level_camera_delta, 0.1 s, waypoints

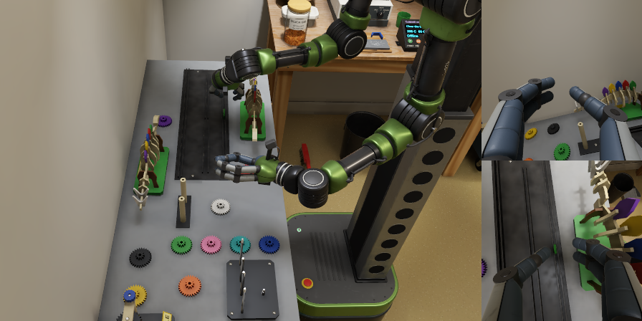R 4 967 1250, 8 87 49, 100 -8 -2, 32, tips 0 -25 146, 12 24 147, -12 24 147. L -9 818 779, -99 -12 1, -3 34 94, 22, tips 0 20 145, 12 -19 147, -12 -19 147. Base. Camera 1945, 4 72 70, 100 -5 0

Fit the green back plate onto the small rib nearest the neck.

R490540505498498501499t500500500i500500500m500500500 L500500500500500500499t500500500i500500500m500501500 B500500500
